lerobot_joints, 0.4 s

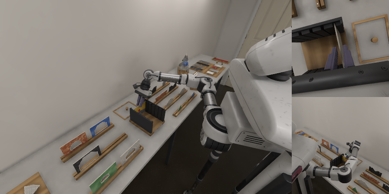R joints 92 97 -88 96 -62 79 -62, 667 -278 124, 18 37 -91, 90 -43 0, 15. Torso joints 633. Base. Camera 444 440 753, 19 -78 -60, -96 -26 3
{"j1.pos": 91.5, "j2.pos": 96.5, "j3.pos": -88.0, "j4.pos": 96.5, "j5.pos": -62.0, "j6.pos": 79.0, "j7.pos": -61.5, "grip.pos": 14, "t1.pos": 633.4, "forward.pos": 0.0, "left.pos": 0.0, "turn_left.pos": 0.0}

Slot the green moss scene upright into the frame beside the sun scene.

{"j1.pos": 90.7, "j2.pos": 101.0, "j3.pos": -83.2, "j4.pos": 101.3, "j5.pos": -58.3, "j6.pos": 79.8, "j7.pos": -54.1, "grip.pos": 29, "t1.pos": 633.3, "forward.pos": -0.1, "left.pos": 0.0, "turn_left.pos": 0.0}
